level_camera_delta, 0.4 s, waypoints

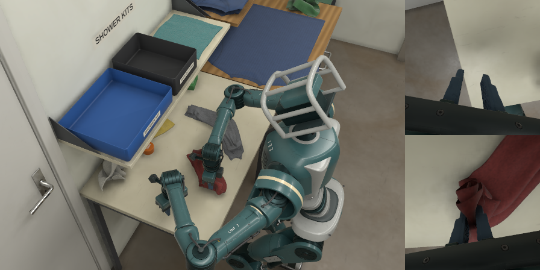R 25 1441 978, 1 100 -2, 29 1 96, 13. L -125 1365 818, -5 100 6, 76 0 65, 30. Base. Camera 2255, -1 76 65, 100 1 0

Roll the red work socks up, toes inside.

R500490508473488507498 L500500499500500500500 B500500500
